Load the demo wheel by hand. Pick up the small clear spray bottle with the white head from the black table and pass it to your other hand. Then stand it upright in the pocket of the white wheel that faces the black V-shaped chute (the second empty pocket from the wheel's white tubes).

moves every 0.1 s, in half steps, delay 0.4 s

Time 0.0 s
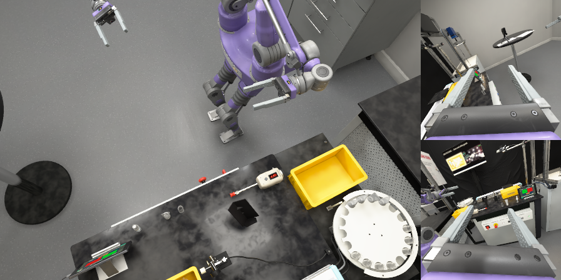C566 R418720450545507411418542461080e486686532 L537710378404507471475530592080e551674482

hold
R506504492 L492506492502498498500
R514512478502502502494 L478514480504496496494
R525522458504502506500 L459524463508494494500
R535532439504504508492 L443534447510490492489
R543538427504506508500 L433540437512488490500
R547542423506506510494 L429544433514486490494
R549544421508504510500 L427546431514486490500
R549544419506506510494 L427546431514486488494
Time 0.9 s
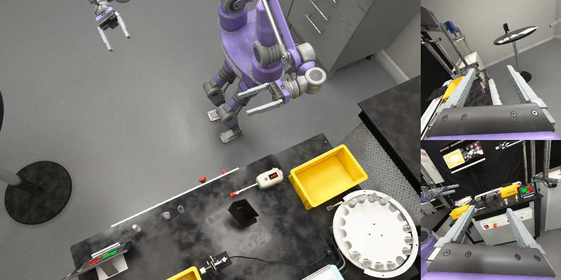C566 R422724444544510411416540463068e487685531 L530714373406511469473527592069e552673482

R549544419506506510500 L425546431514484488500
R549542421506506510493 L425546431514484488495
R547542421506506510500 L427546431516486488500
R549544421506506510494 L427546431516486488494
R549544421506506510500 L425546431514486490500
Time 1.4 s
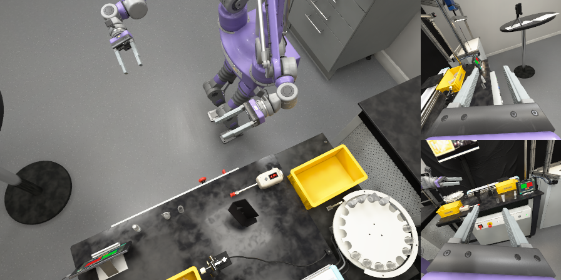C566 R435735422538518409411534469055e492683526 L511726355411525460464519591057e559671475

R547544421506506510500 L425546431514486490500
R547542421508506510500 L427546431514486488500
R549542421508504510500 L427546431514486488500
R549542421506504510500 L427546433514486488500
R547542423506506510500 L427546433514486488500
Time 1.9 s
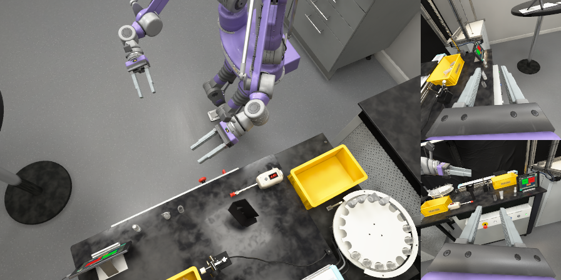C566 R448747401532526409407528475042e495684520 L491738337420539454455511588046e559671459

R543538429506506508500 L427546433514486490500
R537532439504504506500 L429548435514486490500
R529526453502504506500 L431554437514486490500
R521520466502504504500 L433560439512488490500
R514512480502502502500 L435564441510488492500
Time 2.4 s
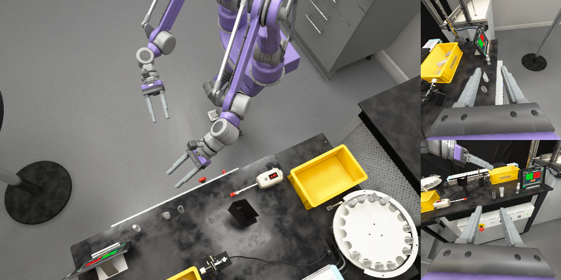C566 R460758380525534409404521481042e497687510 L471750319431553451445505583046e550677440

R504504492 L439568445510490492500
R500500498 L447568453510492492500
L457562461508494494500
L469550471504494496500
L480538480502496498500
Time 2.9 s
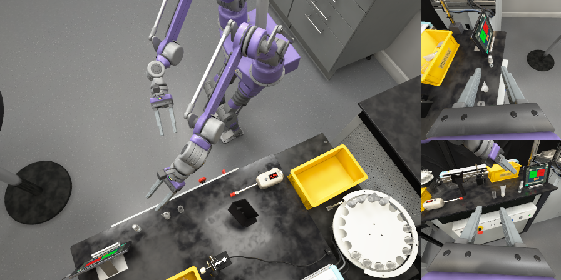C566 R466763370521537409403518484042e498691503 L453766302442564451436501577046e538691421

L488522490
L496510496
hold
hold
L500500500
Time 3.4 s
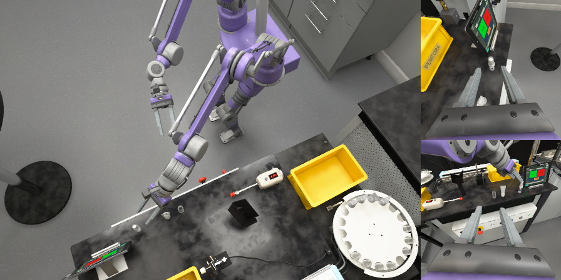C566 R466763370521537409403518484042e498691503 L444780294447569452433500574046e529707410

L492512494
L484526486
L476540478
L472546474
L472544476
L476536478500500500493
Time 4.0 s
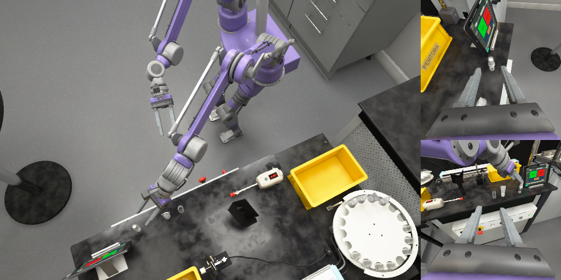C566 R466763370521537409403518484042e498691503 L443781293447569451433500574046e528710409

L482528484
L488520488
L494510494500500500493
L498504498
hold
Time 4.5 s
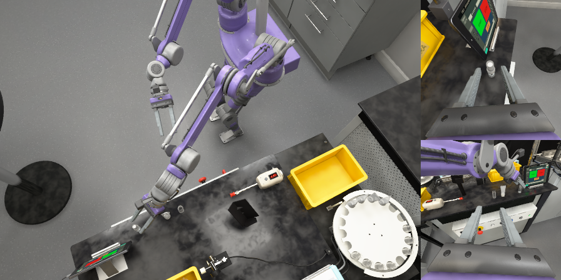C566 R466763370521537409403518484042e498691503 L436792287447569452433500574046e524724402

L500500500500500500493
hold
L500500500500500500493
hold
L500500500500500500493
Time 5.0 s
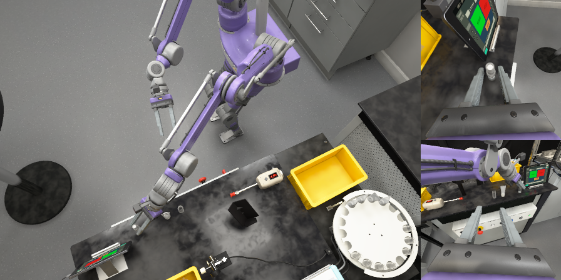C566 R466763370521537409403518484042e498691503 L434795286447570452433500574032e523729401

hold
hold
hold
L516500496500498500500
L534500491500494500500
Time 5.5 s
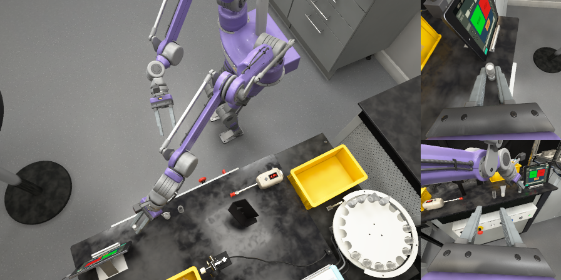C566 R466763370521537409403518484042e498691503 L434795286447570452433500574020e523729401

L556500485500492500500
L572500481500490500500
L586500481500490500500
L594500484500488498500
L598500492500488498500
L596500504500490500500
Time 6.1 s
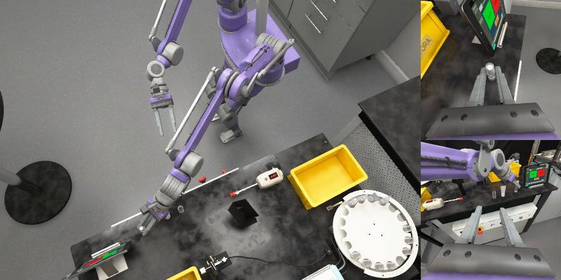C566 R466763370521537409403518484042e498691503 L443795283449569449430500571020e525725401

L592500520500490500500
L589500534500492498500
L583500549502494498500
L575500559502494500500
L563500569
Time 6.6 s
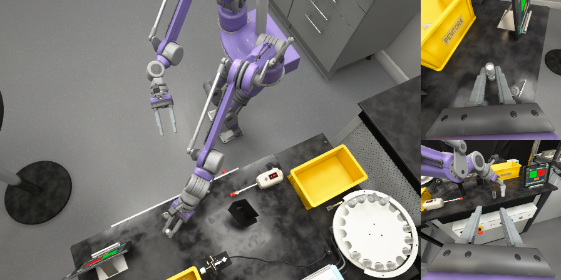C566 R466763370522537409403518484042e498691503 L468795282454569444423500564020e534713403

L553500577
L543500575
L535500567
L525502552
L517502536
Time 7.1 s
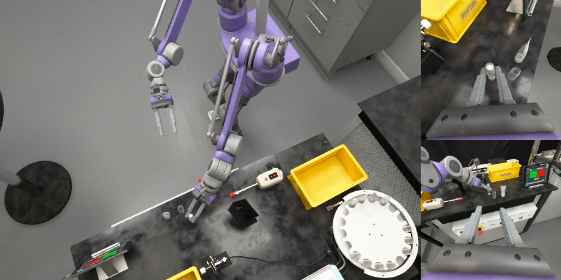C566 R466763370522537409403518484042e498691503 L488795297457569442420500560020e541698412

L508500518
hold
L500500500500498500500
hold
hold
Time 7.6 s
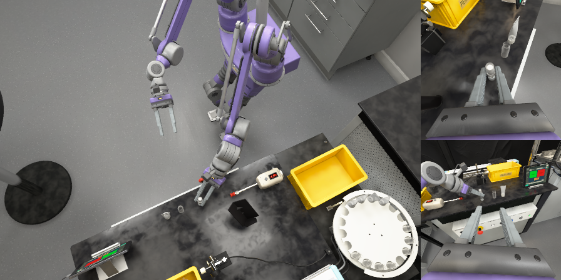C566 R466763370521537409403518484042e498691503 L495795311457569442420500560020e544689420

L500500500500500500522
hold
hold
hold
hold
hold
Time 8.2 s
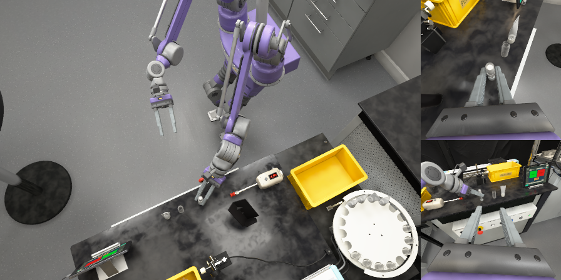C566 R466763370521537409403518484042e498691503 L495795311458569442419500559020e545689421

R502500498 L500498500
R514504488502500502500 L506484508
R530508473504502506500 L514466516500502500500
R547512455504504508500 L528446524
R561514439506504510500 L542434527500504498500
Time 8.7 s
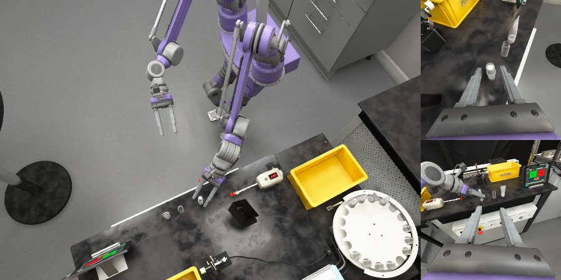C566 R466763370521537409403518484042e498691503 L495795311458569442419500559042e545689421

R569520429506506510500 L562434527502508498500
R571526423506506512500 L578440521504512498496
R567534419506506512500 L592448512504514498500
R559540417508506510500 L596456508504514496500
R549548417506504510500 L598460508504514496500
